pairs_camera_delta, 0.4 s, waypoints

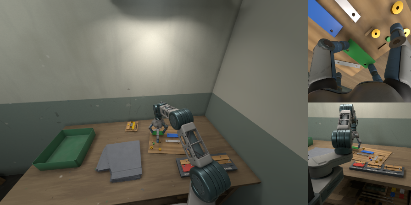R 34 265 931, 0 85 52, -100 -2 4, 80, tips 0 -49 157, 105 0 152, 0 50 157, -100 0 154. Base. Camera 772, 0 -85 -52

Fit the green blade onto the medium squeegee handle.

position x=+7 y=-11 z=-14 grip=-15 thumb thumb_x=+0 thumb_y=+14 thumb_z=-3 index index_x=-7 index_y=+0 index_z=+3 middle middle_x=+0 middle_y=-24 middle_z=-6 ring ring_x=+3 ring_y=+0 ring_z=+1 | base forward=+0 left=+0 turn_left=+0.0
